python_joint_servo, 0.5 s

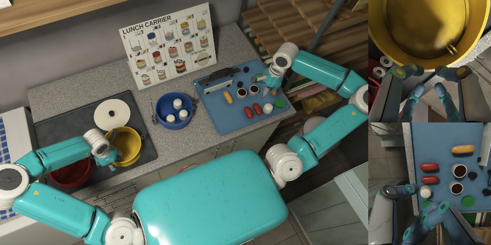R joints 130 102 -122 118 114 -82 79, 353 -413 190, 1 8 -100, 69 -72 -5, 49, tips 0 -31 123, -17 0 78, 0 32 123, 11 0 102. L joints 121 72 -125 133 -78 54 -19, 339 261 83, 1 -1 -100, 3 -100 2, 28, tips 0 21 123, 21 0 122, 0 -21 123, -20 0 123. Torso joints 467. Base. Camera -93 126 1156, 40 -17 -90, -38 -93 0
right.servo_j([2.272, 1.783, -2.137, 2.056, 1.990, -1.431, 1.372])
right.gripper.move(0.049)
right.move_thumb(0.000, -0.031, 0.123)
right.move_index(-0.017, 0.000, 0.078)
right.move_middle(0.000, 0.032, 0.123)
right.move_ring(0.011, 0.000, 0.102)
left.servo_j([2.109, 1.259, -2.185, 2.314, -1.357, 0.949, -0.333])
left.gripper.move(0.028)
left.move_thumb(0.000, 0.021, 0.123)
left.move_index(0.021, 0.000, 0.122)
left.move_middle(0.000, -0.021, 0.123)
left.move_ring(-0.020, 0.000, 0.123)
torso.move(0.467)
base.move(0.000, 0.000, 0.000)

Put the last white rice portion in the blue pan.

right.servo_j([2.054, 1.909, -2.233, 2.054, 1.833, -1.214, 1.203])
right.gripper.move(0.050)
right.move_index(-0.017, 0.000, 0.079)
right.move_ring(0.014, 0.000, 0.098)
left.move_index(0.021, 0.000, 0.123)
left.move_middle(0.000, -0.022, 0.123)
left.move_ring(-0.021, 0.000, 0.123)
